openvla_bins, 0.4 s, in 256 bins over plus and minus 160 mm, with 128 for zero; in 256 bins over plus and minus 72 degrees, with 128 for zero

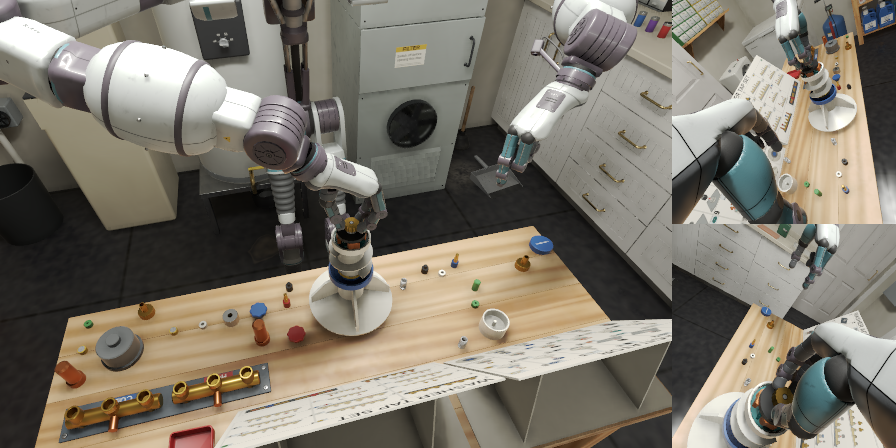R 29 -6 770, 2 69 72, 100 -8 5, 18, tips 20 38 153, 34 76 154, 8 77 154. L 367 -118 811, 1 70 72, 71 -51 48, 56, tips 21 -6 153, 21 -110 155, 9 -54 92. Camera 835, -2 -70 -72

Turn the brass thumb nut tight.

128 128 129 129 156 158 8 129 129 128 128 127 128 128 128 128 128 128 128 128 128 128 120 128 128 128 128 128 128 128 128 128
